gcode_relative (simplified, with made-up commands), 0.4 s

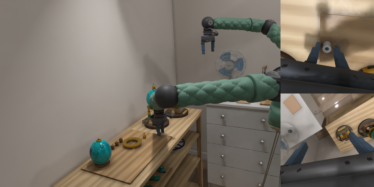R 727 -142 1329, 0 0 -100, 0 100 0, 110. L 756 392 857, 1 -1 -100, -16 99 -1, 36. Base. Camera -373 1497 1644, 73 -62 -30, -67 -74 -9

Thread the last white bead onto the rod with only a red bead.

T2 G91 G1 X0.7 Y0.2 Z-3.9
